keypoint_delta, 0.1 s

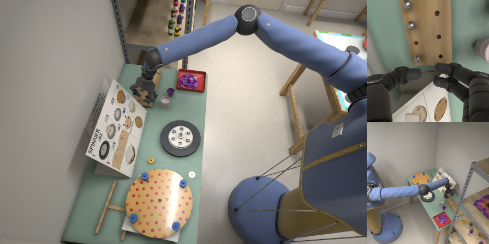R -180 1034 787, -24 97 5, 91 24 -34, 23, tips 0 -23 158, 15 22 160, -15 22 160. Base. Camera 1114, 5 85 52, 100 -6 0

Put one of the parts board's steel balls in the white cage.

R476510515491496503502501510t500500500i500501500m500501500 B500500500
